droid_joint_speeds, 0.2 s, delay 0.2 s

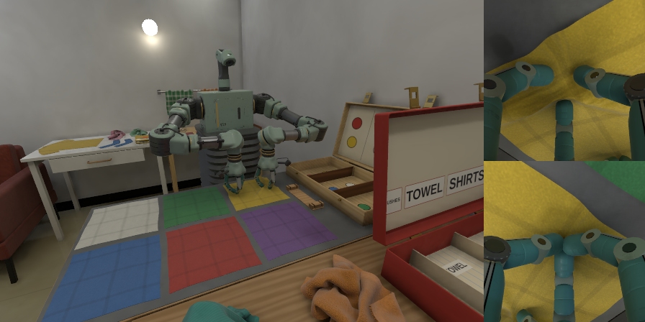R joints 77 27 -95 119 -138 104 60, 392 -80 14, 0 0 -100, -100 0 0, 0, tips 0 -9 141, 6 3 139, -7 4 139. L joints 71 27 -86 118 -146 115 52, 395 79 14, 0 0 -100, 100 0 0, 27, tips 0 18 145, 17 -10 145, -24 -14 145. Torso joints 290. Base. Camera 1243 -359 484, -88 32 -34, 35 93 -3

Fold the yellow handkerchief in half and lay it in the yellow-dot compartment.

[0.00, 0.00, 0.00, 0.00, 0.00, 0.00, 0.00, 0.80, 0.000, 0.000, 0.000, 0.000, 0.000, 0.000, 0.000, 0.000, 0.000, 0.00, 0.00, 0.00, 0.00, 0.00, 0.00, 0.00, 0.81, 0.000, 0.091, 0.038, 0.098, -0.057, 0.053, -0.066, -0.034, 0.044, 0.000, 0.000, 0.000, 0.00]
